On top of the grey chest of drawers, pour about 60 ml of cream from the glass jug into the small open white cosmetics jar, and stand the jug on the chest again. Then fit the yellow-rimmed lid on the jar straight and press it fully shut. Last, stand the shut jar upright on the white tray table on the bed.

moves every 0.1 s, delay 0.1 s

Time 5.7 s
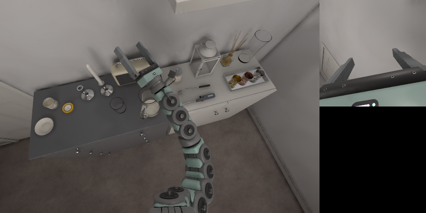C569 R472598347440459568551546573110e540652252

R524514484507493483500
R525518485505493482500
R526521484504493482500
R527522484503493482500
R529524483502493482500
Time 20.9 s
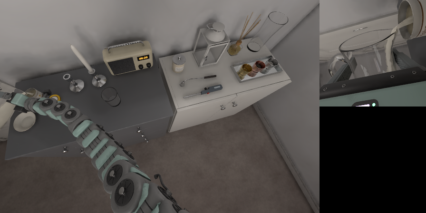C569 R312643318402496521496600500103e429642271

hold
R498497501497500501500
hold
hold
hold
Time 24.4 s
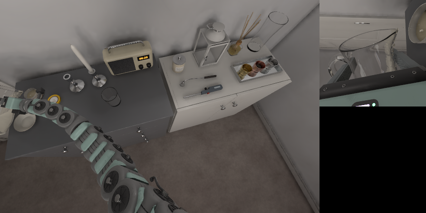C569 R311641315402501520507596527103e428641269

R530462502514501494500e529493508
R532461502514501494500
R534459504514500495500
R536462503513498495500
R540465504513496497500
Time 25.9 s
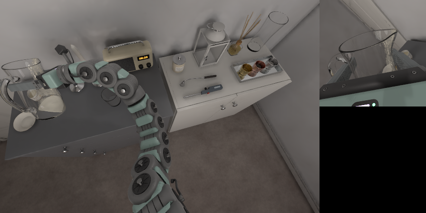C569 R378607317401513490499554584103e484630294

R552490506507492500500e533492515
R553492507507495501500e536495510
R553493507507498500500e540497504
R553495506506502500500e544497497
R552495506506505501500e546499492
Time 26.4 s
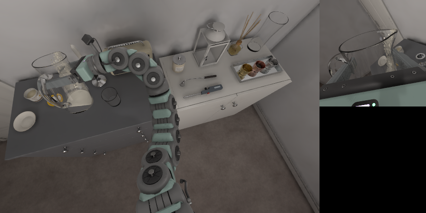C569 R406605319403517484492541591103e503627299

R552497506507507501500e547501486
R553497508507509501500e548502482
R554497508506509500500e547502480
R554498507506509500500e546503478
R554498507507509501500e544503476
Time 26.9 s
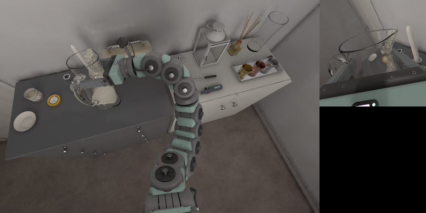C569 R433605322402520501507528596103e529627291

R553497506507509501500e542503474
R554496508507510501500e540502473
R554497508507510501500e538503472
R553502507507509501500e534508470
R551507506507509501500e528513469
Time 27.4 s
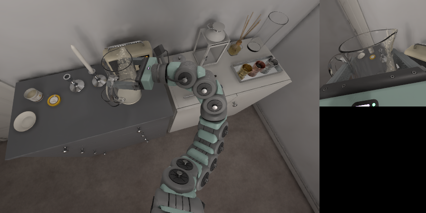C569 R461606324404520521524513596103e550629276

R544519506506508501500
R535531505504506501500
R521539504
R509542502500502501500
R502538501500501500500
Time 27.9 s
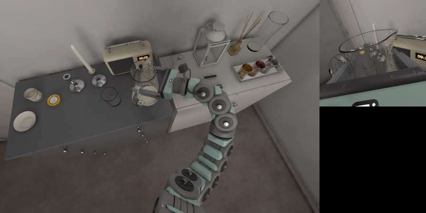C569 R478621326407517532533506594103e558640261

R501533500
R501525501
R501519501
R500513500
R500508500
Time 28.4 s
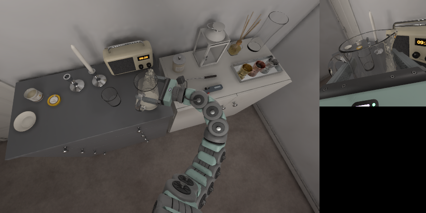C569 R479637326407517533534505594103e554650254

hold
hold
R500499500498500501500
hold
hold
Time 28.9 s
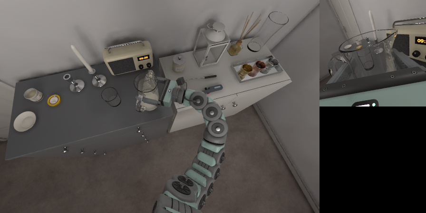C569 R479637326407517533534505594103e554651254

hold
R500499500498500501500
hold
hold
hold
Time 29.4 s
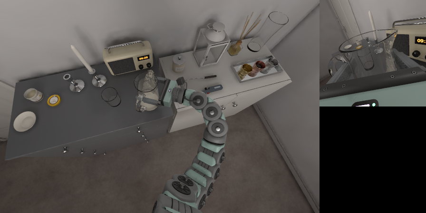C569 R479637326407517533534505594103e554651254

hold
R500500500500500500510
hold
hold
hold
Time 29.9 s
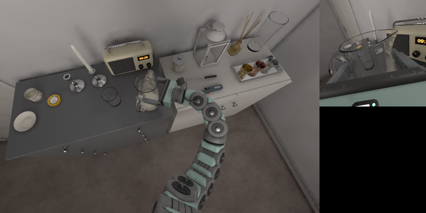C569 R479638326407517533534504594103e554651253

hold
hold
R500502500501500499500
R501504500504500498500
R503504499504500498500
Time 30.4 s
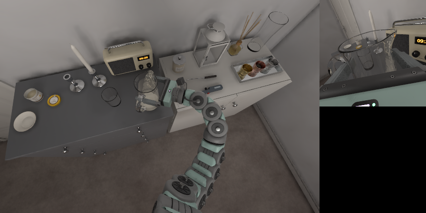C569 R479638326407517533534503594110e554651253

R506503497
R510501497
R513500496
R517499495
R520500493
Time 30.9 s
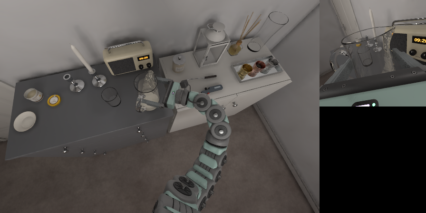C569 R483639324407518533534500594110e555652251

R523500492
R524500491
R529500490
R538499487
R545497485499500498500
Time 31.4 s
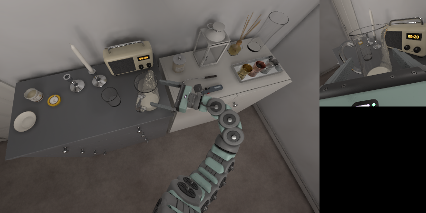C569 R497639319408518534534500594110e562651246

R547494484498499495500e532478488
R543489486498499492500e533469491
R537487488497499490500e531461492
R528487491497500491500e524463493
R518489495498500493500
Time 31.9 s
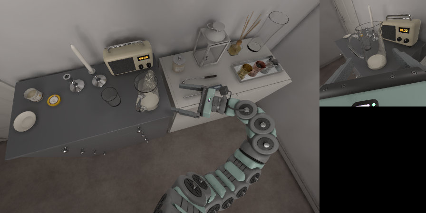C569 R519634311410530533534500594110e577639239

R509494497
R503498499499499499500
hold
hold
hold
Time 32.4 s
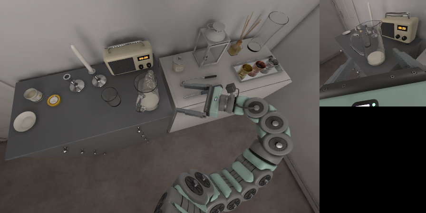C569 R522632310412534532534500594110e581632239

hold
hold
R501500500
R502501500
hold
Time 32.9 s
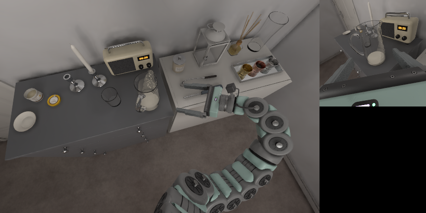C569 R523632310411534531534500594110e581632239

R500500500
hold
hold
B498504499
B495512498
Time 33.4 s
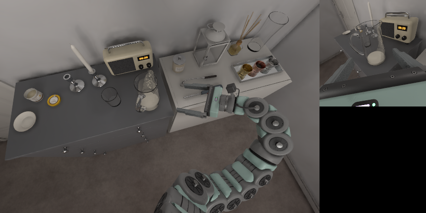C569 R523632310412534532534500594110e581632239

B492521496
B489529494
B485536493
B482542492
B480548491
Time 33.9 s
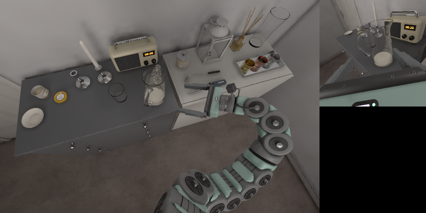C569 R523632310411534531534500594110e583632241

B479554490
B477558489
B476561488
B475563487
B474564487
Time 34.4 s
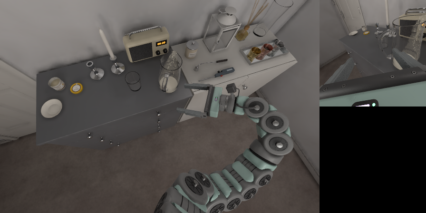C569 R523632310412534531534500594110e583632241

B474564488
B475562488
B476560488
B478556489
B479552490
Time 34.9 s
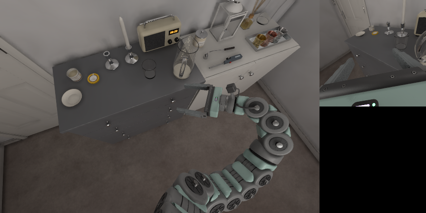C569 R523632310412534532534500594110e583632241

B481546491
B484540492
B487533494
B490525495
B493517497
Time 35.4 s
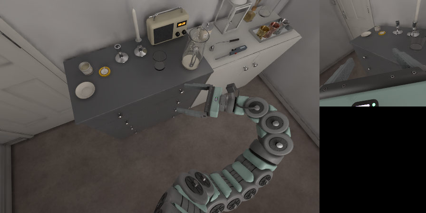C569 R523632310412534532534500594110e582632240

B496509498
hold
hold
hold
hold
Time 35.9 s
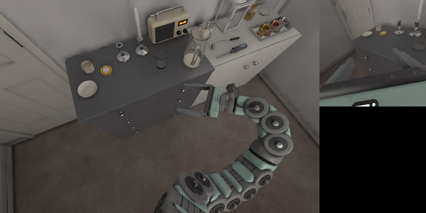C569 R523632310412534532534500594110e581632239

hold
R491502505500500499478
R481505512499501497500
R469508519498501496500
R462511523498501495500
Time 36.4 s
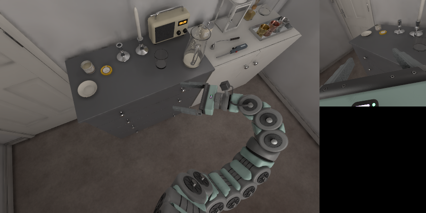C569 R518634313413537532534500594110e579632241

R458511526498502495500
R457512526498502494500
R457512526498502494500
R457512526498502494500e475498529
R458512526498502494500e472502532
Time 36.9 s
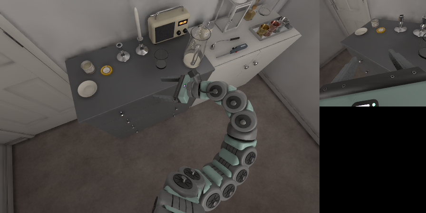C569 R495640327417547531536501593088e569628254

R457512526498502495500
R457512526498502495500
R457512526498502494500
R457511526498502494500e463498533
R457512526498503494500e458501533
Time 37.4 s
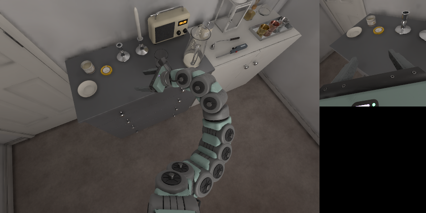C569 R473646341423556530538501593088e554627272

R458512526498503494500e458498530
R458512526498502493500e456495530
R458511527498502493500
R457512526498502494500
R458512526498503494500
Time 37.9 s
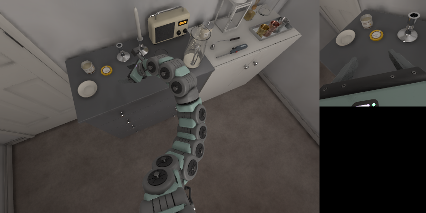C569 R451652355430565530540501592088e531626289

R458511527498503493500
R458510527499502493500
R459512526499502494500
R462510524499502494500
R467509520498502494500
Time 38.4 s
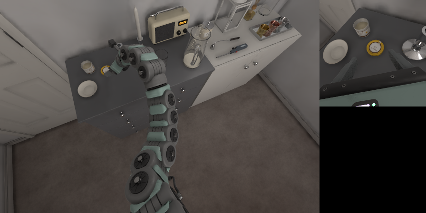C569 R429658369438573528542501591088e501621301

R477506514499502496500
R487506508500502497500
R495503504
hold
hold
